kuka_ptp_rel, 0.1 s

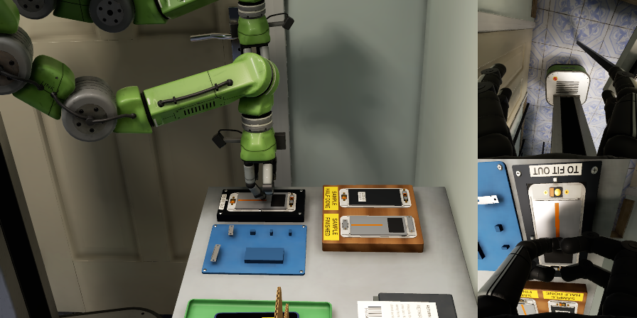R joints -8 -2 36 64 132 124 66, 498 -161 33, -1 -8 -100, 20 98 -8, 0, tips 0 3 144, 18 11 108, -18 11 108, -18 -11 108. L joints -10 -4 68 46 125 141 -135, 526 115 169, 0 0 -100, 0 -100 0, 126, tips 18 74 147, 18 -74 147, -18 -74 147, -18 74 147. Torso joints 794. Camera 407 -1282 780, 4 86 -51, 99 -9 -8

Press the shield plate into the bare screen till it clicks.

R: PTP_REL {A1 -0.01, A2 0.04, A3 0.01, A4 -0.05, A5 -0.01, A6 0.01, A7 0.00}
R: SET_thumb({thumb_x 0.3, thumb_y 1.6, thumb_z -0.4})
L: PTP_REL {A1 0.02, A2 0.06, A3 -0.03, A4 -0.05, A5 0.01, A6 0.00, A7 -0.02}
